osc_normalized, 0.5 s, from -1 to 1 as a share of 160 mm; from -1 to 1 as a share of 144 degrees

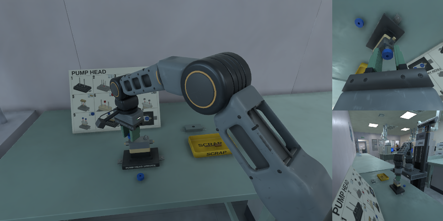R 483 362 128, 0 0 -100, 64 77 0, 31. Base. Camera -86 253 544, 87 -3 -49, -5 -100 -2

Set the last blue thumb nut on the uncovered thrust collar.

[-0.199, -0.067, 0.156, 0.000, 0.000, -0.082, 0.21, 0.000, 0.000, 0.000]
